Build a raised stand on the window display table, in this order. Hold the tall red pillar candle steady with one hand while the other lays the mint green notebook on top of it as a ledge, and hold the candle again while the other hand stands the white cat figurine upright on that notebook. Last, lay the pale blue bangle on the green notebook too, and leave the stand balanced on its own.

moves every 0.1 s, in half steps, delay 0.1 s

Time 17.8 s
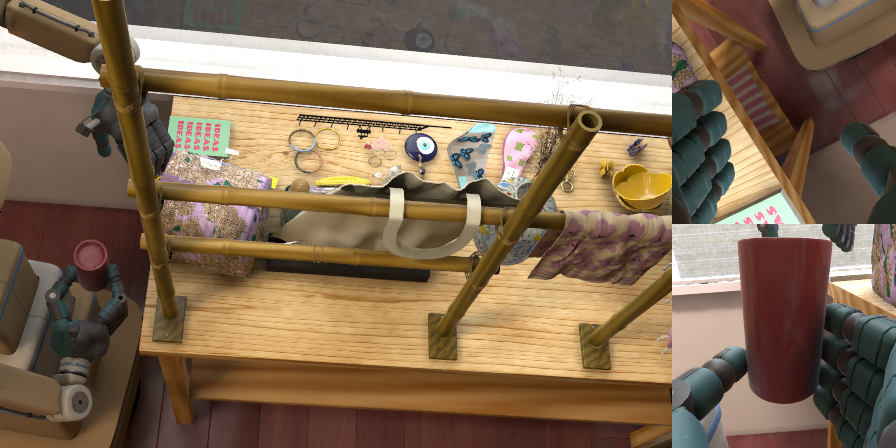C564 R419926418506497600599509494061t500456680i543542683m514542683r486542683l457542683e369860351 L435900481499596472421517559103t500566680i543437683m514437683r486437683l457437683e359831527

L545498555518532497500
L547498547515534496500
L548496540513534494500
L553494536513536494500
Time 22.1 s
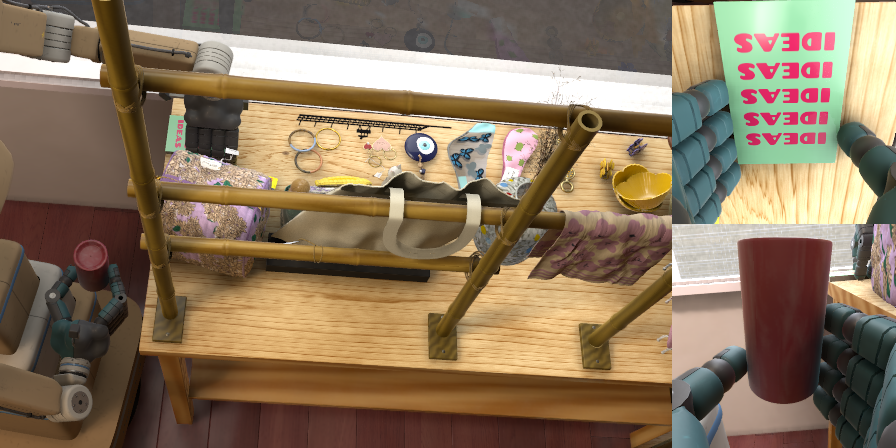C564 R419926418506497600599509494061t500456680i543542683m514542683r486542683l457542683e369860351 L477915505499600500503500600094t500563680i543443683m514443683r486443683l457443683e396843512

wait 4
Ll500501500
Lt500495501i500502500m500502500r500502500l500502500
Lt500491501i500503500m500503500r500503500l500503500
Lt500489500i500505500m500505500r500505500l500505500
hold
Lt500490500
Ll500505500
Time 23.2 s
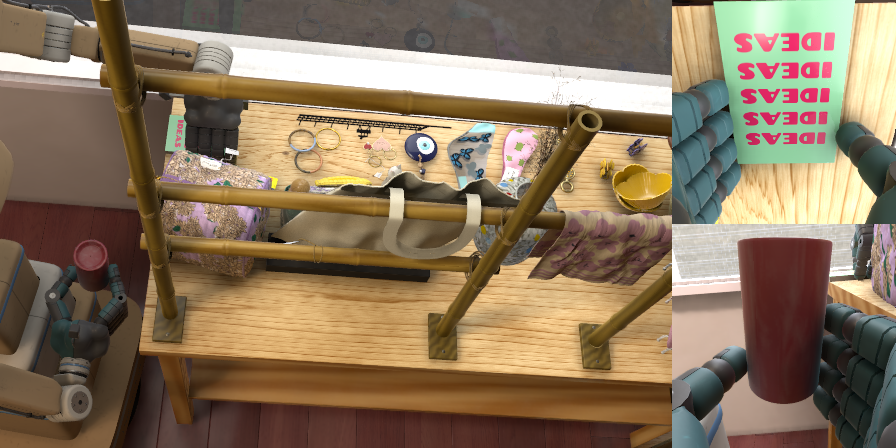C564 R419926418506497600599509494061t500456680i543542683m514542683r486542683l457542683e369860351 L477915505499600500503500600092t500561680i543444683m514444683r486444683l457444683e396843512

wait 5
R499496503 L495472498500496500500
R500496504 L488452497502492499500
R501496506 L473452492504482498500
R501496506 L456468489506472499500
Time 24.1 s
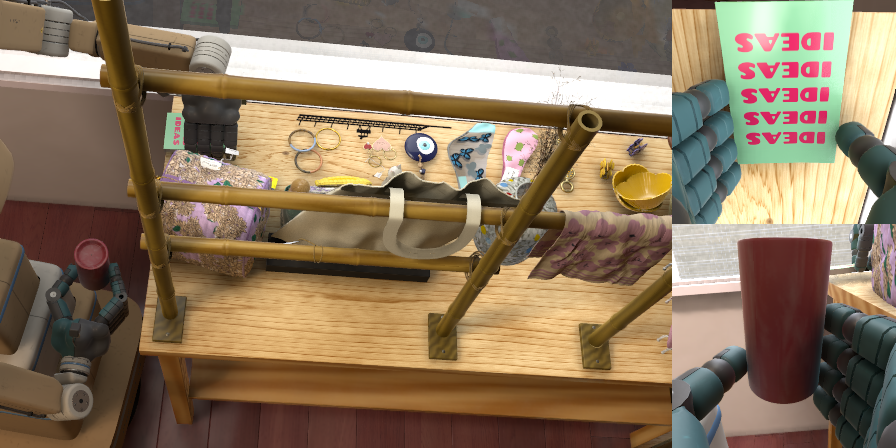C564 R419926419506497600599509494061t500456680i543542683m514542683r486542683l457542683e369860351 L476909505500600501498499600092t500561680i543444684m514444684r486444684l457444684e395842514

R501496508 L444478485506466499500
R501496508 L437484481504462498500
R503496507 L433488477504462498500
R501496508 L432488475502462499500
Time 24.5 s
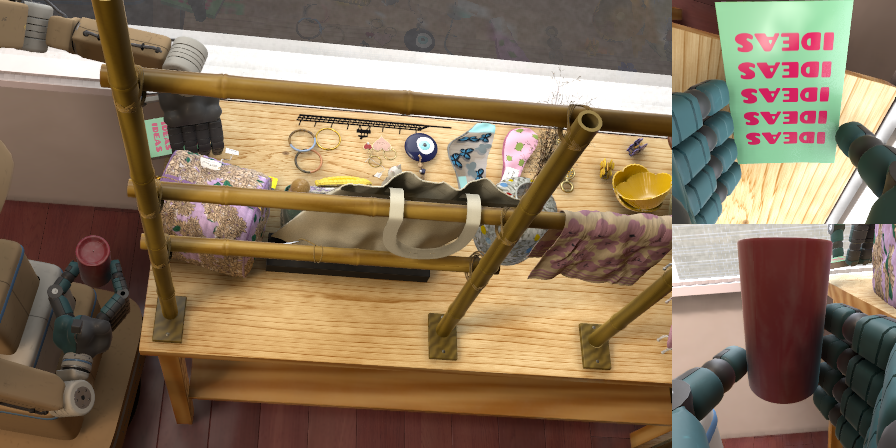C564 R420926421506497600599509494061t500456680i543542683m514542683r486542683l457542683e371859352 L464905502501600505472495596092t500561680i543444684m514444684r486444684l457444684e385842517

R501498506 L431490471500462500500
R501498506 L430490469500462500500
L434490463498462501500
L438488457496464500500
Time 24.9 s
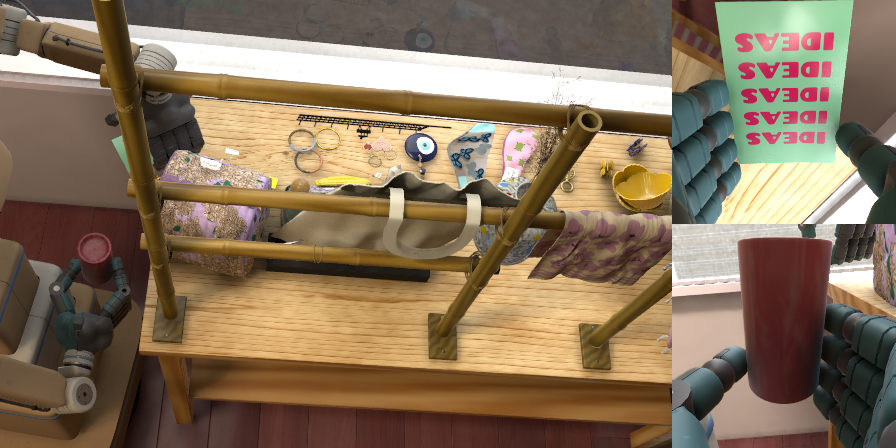C564 R420927423506497600599509494061t500456680i543542683m514542683r486542683l457542683e372859352 L449903496501600506445495584092t500561680i543444684m514444684r486444684l457444684e372844515

L444488450493464499500
L448486446491464499500
L455486441489464500500
L462484436487464501500
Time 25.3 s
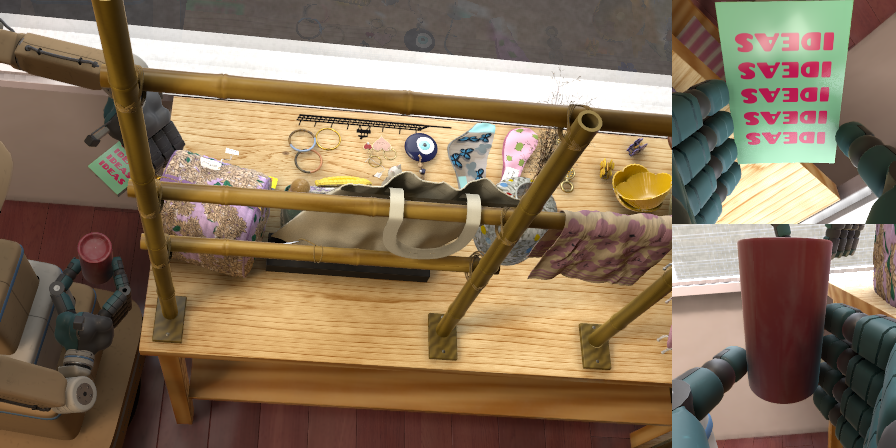C564 R420927423506497600599509494061t500456680i543542683m514542683r486542683l457542683e372859352 L438901485501600501424500565092t500561680i543444684m514444684r486444684l457444684e361846509

L465482430484466503500
L466480421479468502500
L466478410476472504500
L467476403474474505500
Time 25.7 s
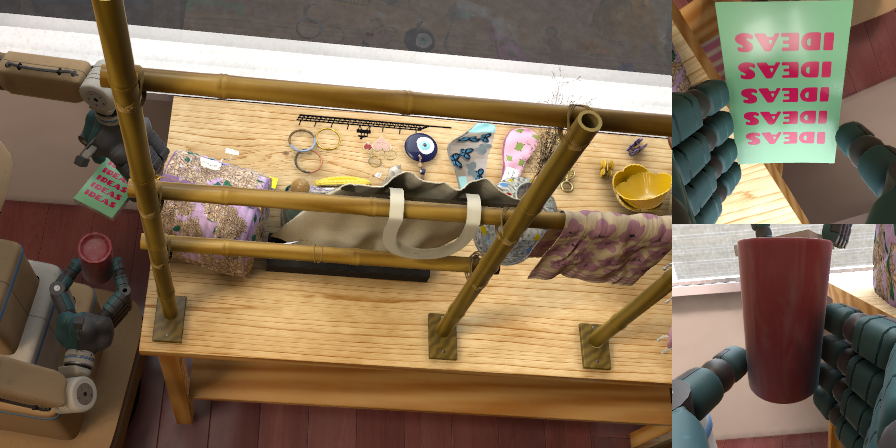C564 R420927423506497600599509494061t500456680i543542683m514542683r486542683l457542683e372859352 L430897469501599489410506543092t500561680i543444684m514444684r486444684l457444684e353850498

L473478403472478506500
L475482413473482507500
L481486425476484506500
L485492439481486506500
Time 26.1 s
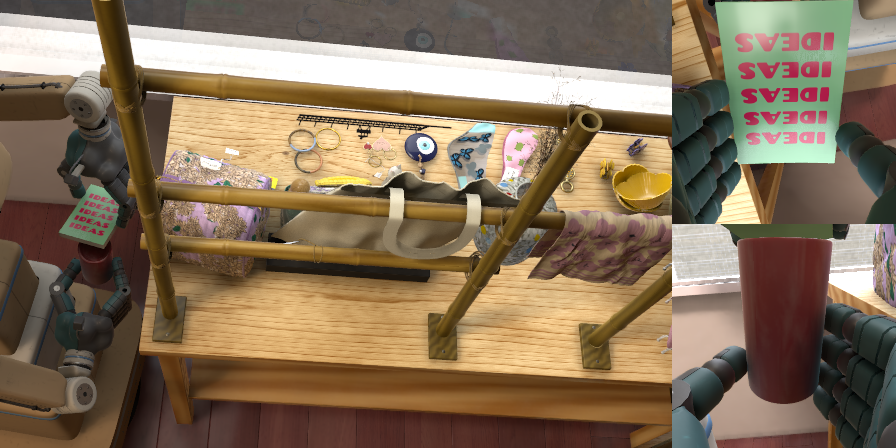C564 R420927423506497600599509494061t500456680i543542683m514542683r486542683l457542683e372859353 L424893448501595469404509525092t500561680i543444684m514444684r486444684l457444684e346854477

L488496453485488506500
L491500465487492506500
L495500478
L497498493
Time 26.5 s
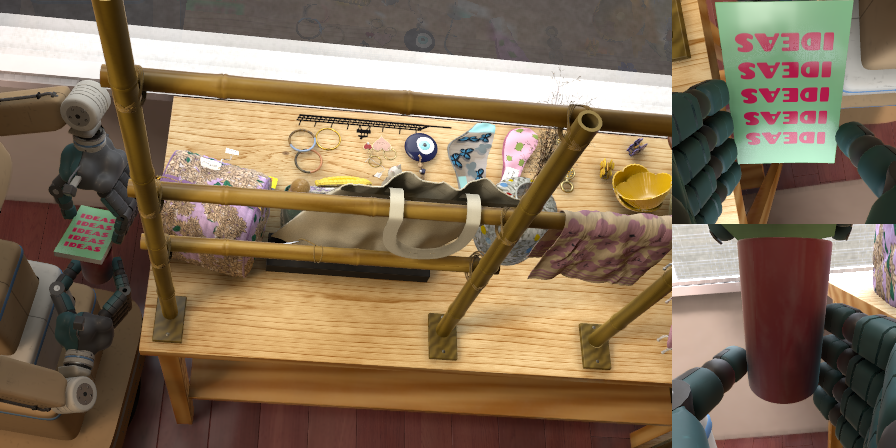C564 R420927423506497600599509494061t500456680i543542683m514542683r486542683l457542683e372859353 L423893440499592461402507518092t500561680i543444684m514444684r486444684l457444684e345855470

hold
hold
hold
L499496498500498500500
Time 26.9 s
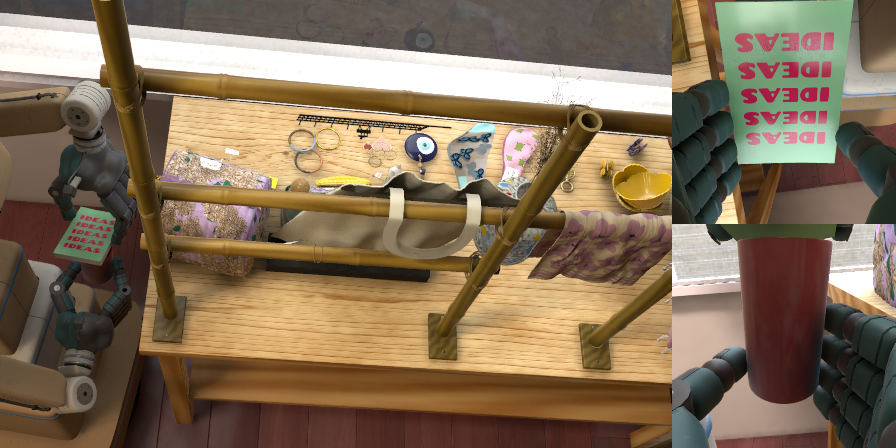C564 R420927423506497600599509494061t500456680i543542683m514542683r486542683l457542683e372859353 L423893440499592461402507518092t500561680i543444684m514444684r486444684l457444684e345855470

L498502496499498503500
L499510492501500506500
L499516487501500508500
L499514487501500508500
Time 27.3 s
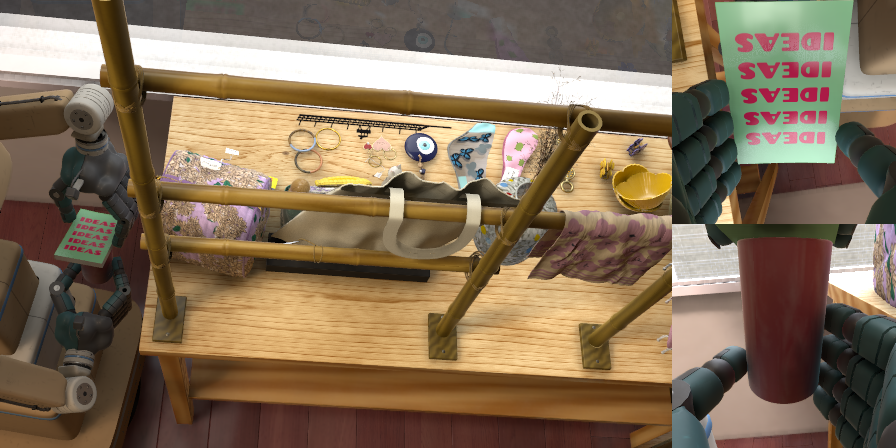C564 R420927423506497600599509494061t500456680i543542683m514542683r486542683l457542683e372859353 L423895439497592461402504518092t500561680i543444684m514444684r486444684l457444684e346855469

L498508490501500506500
L498502494
hold
hold
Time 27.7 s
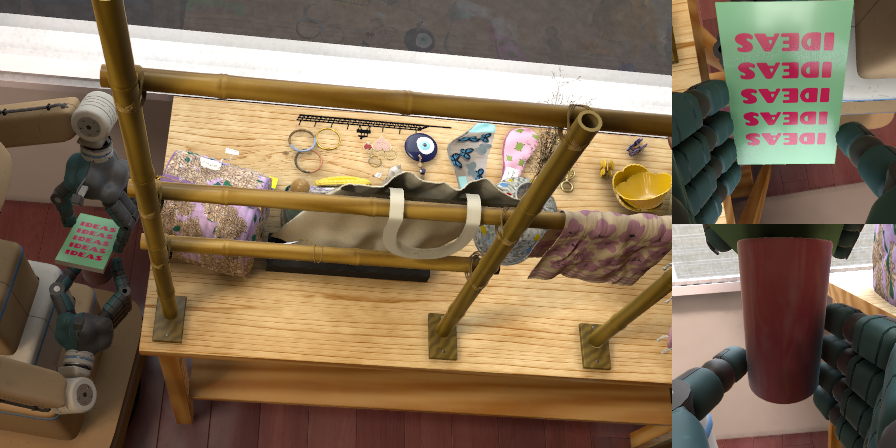C564 R420927422506497600599509494061t500456680i543542683m514542683r486542683l457542683e372859352 L423897438493592461402500518092t500561680i543444684m514444684r486444684l457444684e348856465

L497500499t500495500i500502500m500502500r500502500l500502500
Lt500499500i500501500m500501500r500501500l500501500
Lt500501500i500499500m500499500r500499500l500499500
Lt500501500i500498500m500498500r500498500l500498500
Lt500502500i500497500m500497500r500497500l500497500
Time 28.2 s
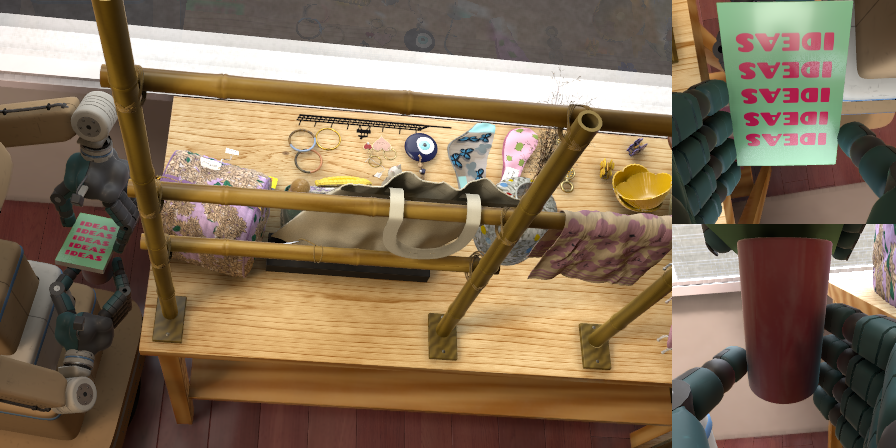C564 R420927423506497600599509494061t500456680i543542683m514542683r486542683l457542683e372859353 L423897438493592461402500518094t500563680i543443683m514443683r486443683l457443683e348856465

Lt500503500i500497500m500497500r500497500l500497500
Lt500509500i500491500m500490500r500491500l500491500
Lt500507500m500491500
Lt500505500m500494500
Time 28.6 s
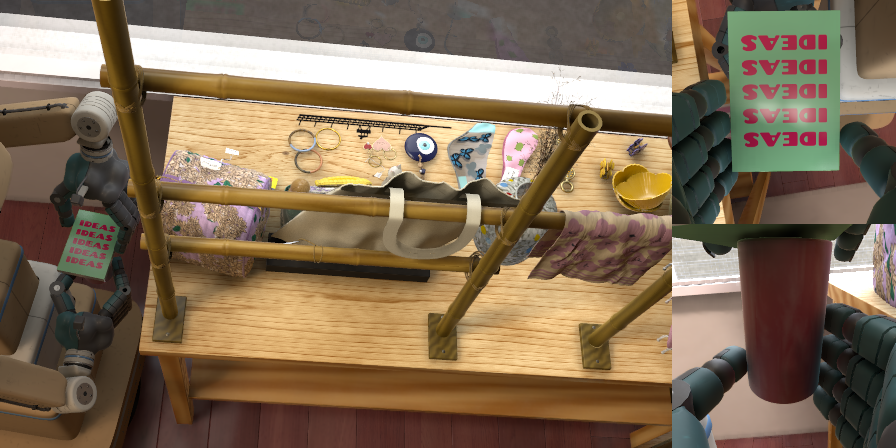C564 R420927423506497600599509494061t500456680i543542683m514542683r486542683l457542683e372859353 L423898438493592461402500518101t500566680i543439684m514439684r486439684l457439684e348856465

Lt500502500
Lm500499500
hold
hold
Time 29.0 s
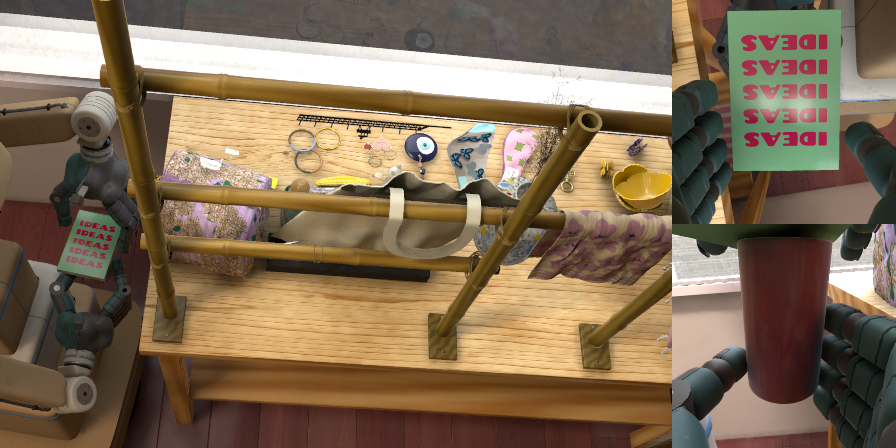C564 R420927423506497600599509494061t500456680i543542683m514542683r486542683l457542683e372859353 L423898438493592461402500518111t500570680i543434684m514434684r486434684l457434684e348856465

hold
hold
hold
L497492499501500497500
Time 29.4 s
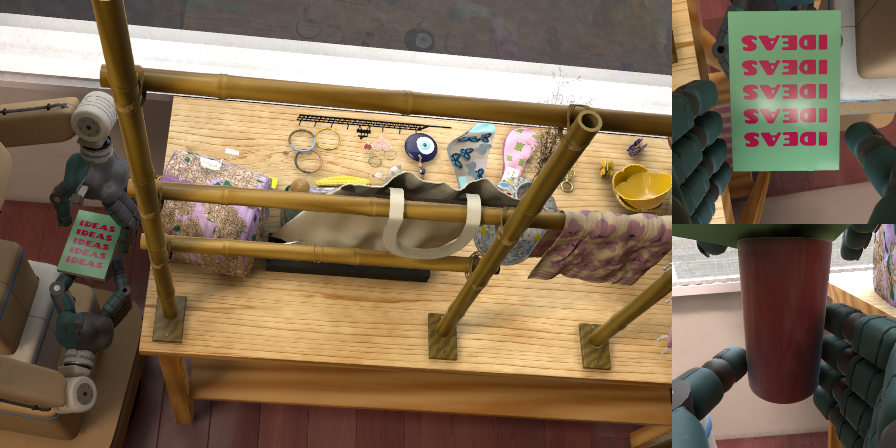C564 R420927423506497600599509494061t500456680i543542683m514542683r486542683l457542683e372859353 L423898438493592461402500518111t500570680i543433684m514433684r486433684l457433684e348856465

L498484501499500494500
L497476503498500490500
L498470505499500487500
L499468507499500487500
